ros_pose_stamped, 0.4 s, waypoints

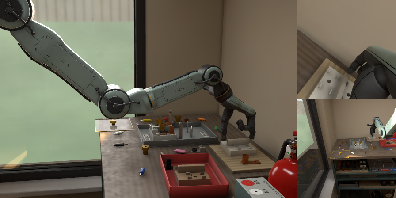R 826 11 72, 0 -1 -100, 100 -7 0, 60, tips 19 2 149, 19 110 150, 8 53 90, -13 48 80. Base. Camera 219 -1144 500, 22 95 -22, 97 -23 0
pose: {position: {x: 0.8256, y: 0.0106, z: 0.0718}, orientation: {x: 0.731, y: 0.682, z: -0.003, w: 0.002}}
gripper: {position: 0.0605}
thumb: {thumb_x: 0.0191, thumb_y: 0.0019, thumb_z: 0.1487}
index: {index_x: 0.0195, index_y: 0.1101, index_z: 0.1500}
middle: {middle_x: 0.0082, middle_y: 0.0528, middle_z: 0.0896}
ring: {ring_x: -0.0133, ring_y: 0.0482, ring_z: 0.0797}
base: {forward: 0.0000, left: 0.0000, turn_left: 0.000}

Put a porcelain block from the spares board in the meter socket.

pose: {position: {x: 0.8261, y: 0.0101, z: 0.0572}, orientation: {x: 0.731, y: 0.682, z: -0.003, w: 0.002}}
gripper: {position: 0.0604}
thumb: {thumb_x: 0.0192, thumb_y: 0.0018, thumb_z: 0.1487}
index: {index_x: 0.0194, index_y: 0.1099, index_z: 0.1500}
middle: {middle_x: 0.0082, middle_y: 0.0528, middle_z: 0.0889}
ring: {ring_x: -0.0133, ring_y: 0.0482, ring_z: 0.0798}
base: {forward: 0.0000, left: 0.0000, turn_left: 0.001}
